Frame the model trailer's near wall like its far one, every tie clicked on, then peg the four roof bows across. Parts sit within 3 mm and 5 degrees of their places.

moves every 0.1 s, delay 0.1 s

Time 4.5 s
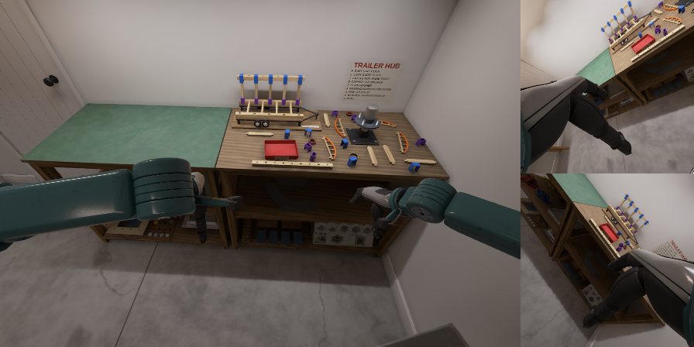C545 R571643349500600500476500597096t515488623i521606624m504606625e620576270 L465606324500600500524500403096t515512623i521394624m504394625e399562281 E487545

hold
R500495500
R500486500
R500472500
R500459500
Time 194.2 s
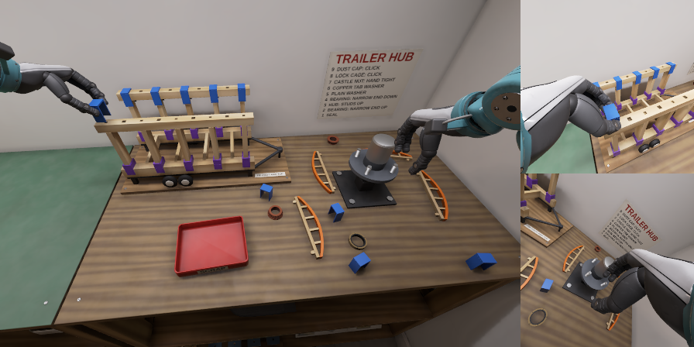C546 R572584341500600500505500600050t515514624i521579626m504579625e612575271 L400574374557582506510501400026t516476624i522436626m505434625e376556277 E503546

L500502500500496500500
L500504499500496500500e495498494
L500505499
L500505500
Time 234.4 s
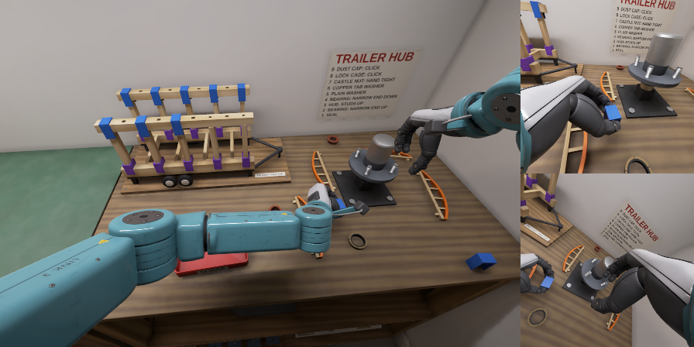C546 R572584341500600500505500600050t515514624i521579626m504579625e612575271 L546627344567571523532500405026t515477624i521436626m504434625e452587294 E503546

L464462497500503500500e457486515
L453463499500504500500e447485512
L449464502500504500500e443482509
L447464507500504500500e443478505
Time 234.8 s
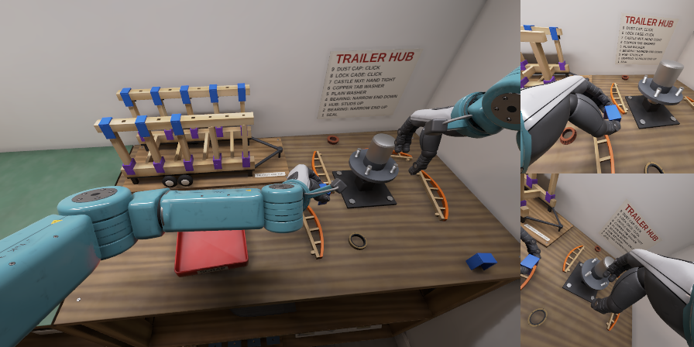C546 R572584341500600500505500600050t515514624i521579626m504579625e612575271 L528608343568571520527501404026t515477624i521436626m504434625e430579300 E503546

L447465511500505500500e443475500
L447465516500505500500e446472496
L448467520500504500500e451470493
L450468525500504500500
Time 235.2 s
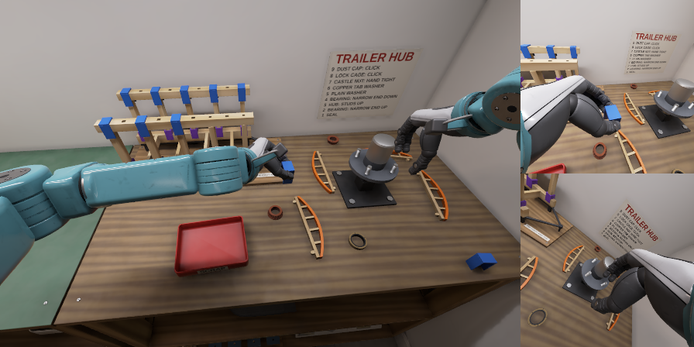C546 R572584341500600500505500600050t515514624i521579626m504579625e612575271 L508596348569571516522501402026t515477624i521436626m504434625e412571300 E503546

L452469529500504500500
L452469531500504500500
L452469532500504500500
L454471535500503500500e479474490
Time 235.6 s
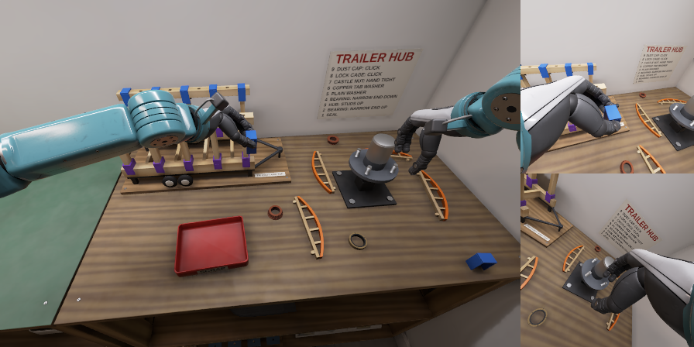C546 R572584341500600500505500600050t515514624i521579626m504579625e612575271 L487582360570571512516501401026t515477624i521436626m504434625e395559295 E503546

L456473537500503500500
L459476537500503500500
L464481534500503500500
L475493524
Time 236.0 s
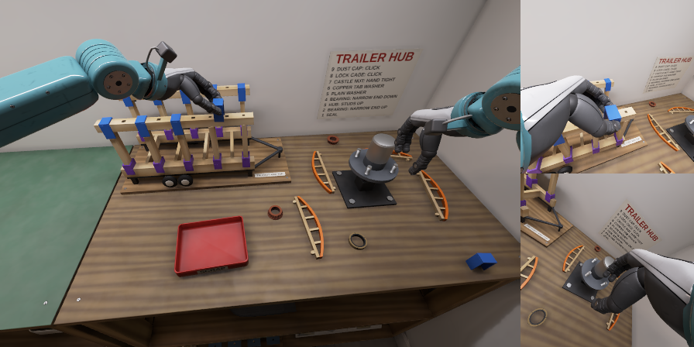C546 R572584341500600500505500600050t515514624i521579626m504579625e612575271 L468571375570571509512501401026t515477624i521436626m504434625e389550292 E503546

L486505514
L494511506
L498509502
L500506500
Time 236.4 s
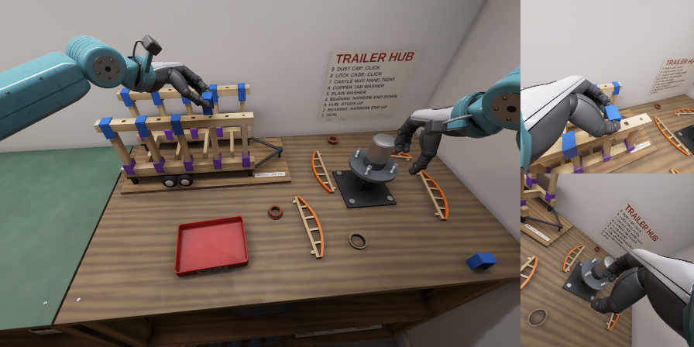C546 R572584341500600500505500600050t515514624i521579626m504579625e612575271 L463572380570571508510501401026t515477624i521436626m504434625e390550293 E503546

hold
hold
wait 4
L500501499500499500500
L499502498500496498500t503480495i500516494m500504499
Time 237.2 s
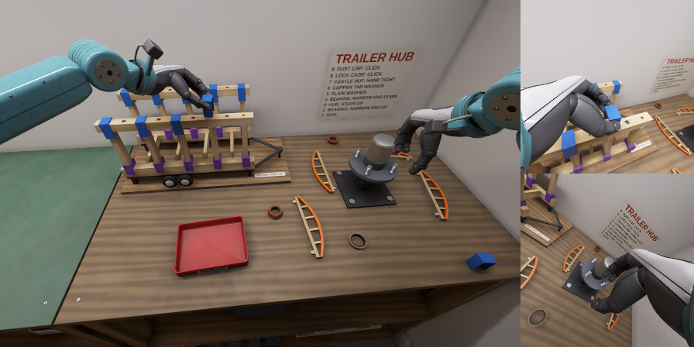C546 R572584341500600500505500600050t515514624i521579626m504579625e612575271 L463573380570571508511501401026t515477624i521436626m504434625e390550293 E503546

L499504498499495498500
L500504499
L500505500
L500505500
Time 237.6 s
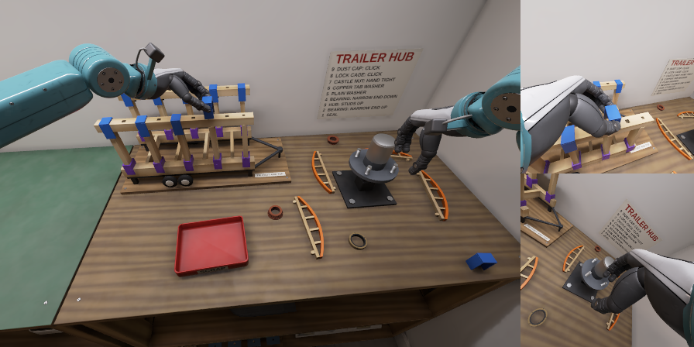C546 R572584341500600500505500600050t515514624i521579626m504579625e612575271 L463575380571569511515500401026t515477624i522437626m504434625e389551292 E503546

L500505500
L500505500
hold
hold
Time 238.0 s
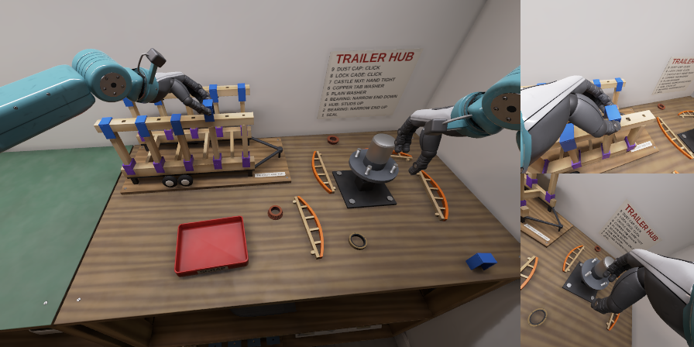C546 R572584341500600500505500600050t515514624i521579626m504579625e612575271 L463577380571570511515500401026t515477624i522437626m504434625e389552292 E503546

L500500500
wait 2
L500501500t505467488i498524490m500509497
L500504500501499499500t508452476i497534482m501515494
L501506501t508449473i497536481m501515494
L500506501i496537480m501517493
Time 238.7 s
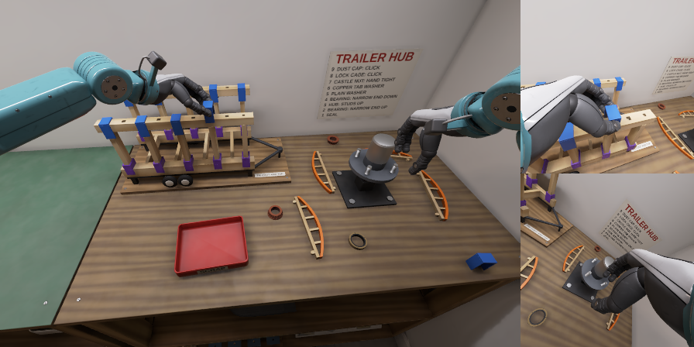C546 R572584341500600500505500600050t515514624i521579626m504579625e612575271 L463578380571569512516501401025t515476624i523437625m504435625e389553291 E503546

L500506500
L500506500t508450473
L500506500
L500506500
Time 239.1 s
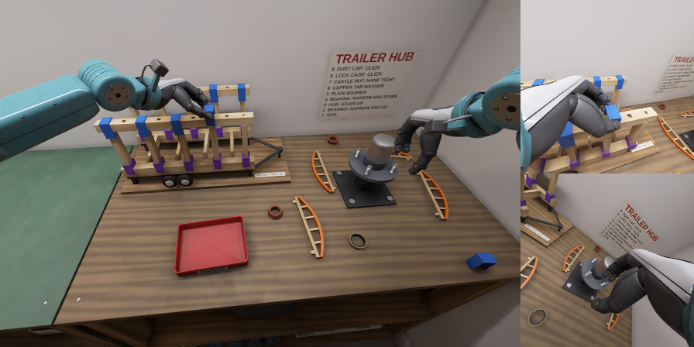C546 R572584341500600500505500600050t515514624i521579626m504579625e612575271 L463581380572569512516501401025t515476624i522437626m505435625e389554291 E503546

L500506500
L500505500
L500506500
L500506500e500498500
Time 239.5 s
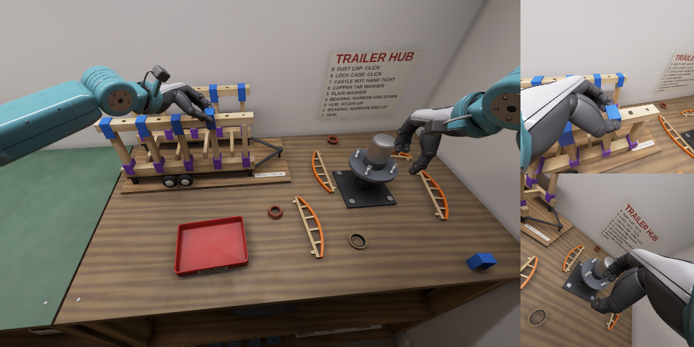C546 R572584341500600500505500600050t515514624i521579626m504579625e612575271 L463583380571569512516501401025t515476624i522437626m505435625e389555291 E503546

L500506500
L500505500
L500507500
L500507500t509449472
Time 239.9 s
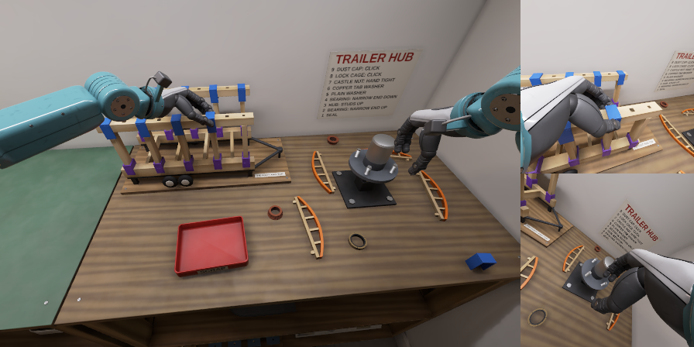C546 R572584341500600500505500600050t515514624i521579626m504579625e612575271 L463586380572569512516501401025t515476624i522437626m505435625e389555291 E503546

L500509500
L500511500
L500512500
L500515500
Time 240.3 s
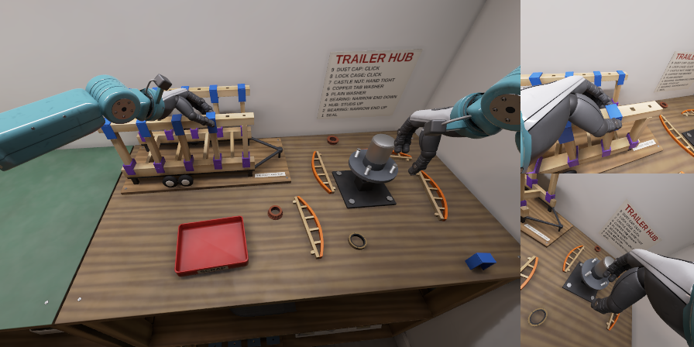C546 R572584341500600500505500600050t515514624i521579626m504579625e612575271 L463586381572568513516502401025t518476624i522437626m505436625e389556291 E503546

L500517500
L501519500t504449472i497536481m500516492
L501520500
L500523500
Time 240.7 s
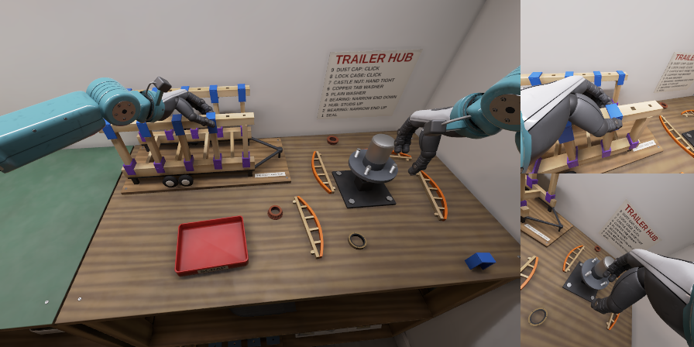C546 R572584341500600500505500600050t515514624i521579626m504579625e612575271 L463587381573567514516503401024t519475624i522437626m505436624e389557292 E503546

L500525500
L500527500
L500528500
L500502503500500500500
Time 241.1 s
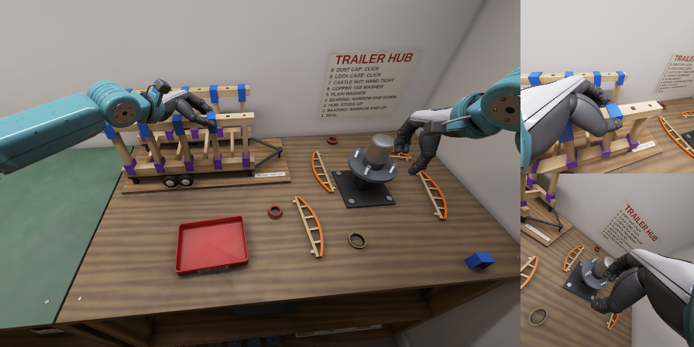C546 R572584341500600500505500600050t515514624i521579626m504579625e612575272 L463587381573567514516504401024t520475624i522436626m506436624e389557292 E503546

hold
hold
hold
hold
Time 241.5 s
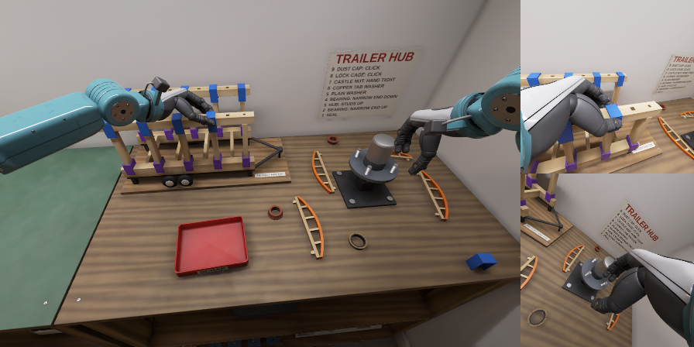C546 R572584341500600500505500600050t515514624i521579626m504579625e612575271 L463586381574566514515504401024t519475624i521436626m505436624e389557290 E503546

hold
R500501501
Lt503455478i498532485m499514494
L500503501t501479494i499514495m500506498
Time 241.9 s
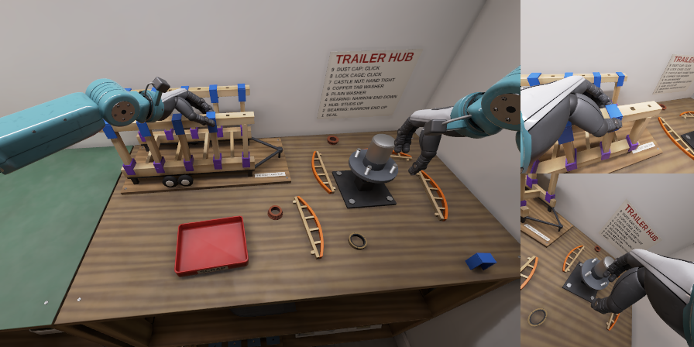C546 R572584341500600500505500600050t515514624i521579626m504579625e612575271 L463586381574566514515504401024t518475624i521436626m505436624e389557291 E503546

Lt500501500i500499500m501500500
Lt500501500m501499500
Lt500501500i500499500m500498500
L500502500t500501500i500498500m500498500
